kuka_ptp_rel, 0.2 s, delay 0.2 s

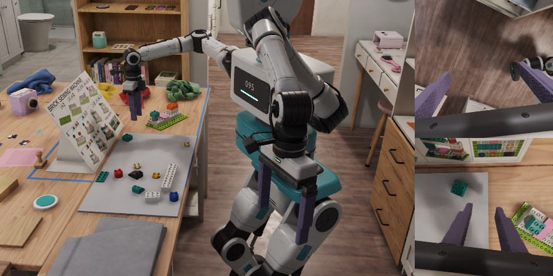R joints 62 96 -70 91 93 -82 37, 334 -597 100, -1 0 -100, -66 -75 0, 43. L joints 143 -10 117 103 40 71 110, 354 471 287, 0 0 -100, 0 -100 0, 128. Torso joints 303. Base. Camera 838 1064 861, -41 -79 -45, -89 45 1

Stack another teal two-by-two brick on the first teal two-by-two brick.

R: PTP_REL {A1 -0.42, A2 -4.51, A3 0.23, A4 -2.15, A5 -1.90, A6 0.13, A7 8.02}
L: PTP_REL {A1 0.04, A2 -0.02, A3 -0.02, A4 0.06, A5 -0.01, A6 -0.01, A7 -0.03}
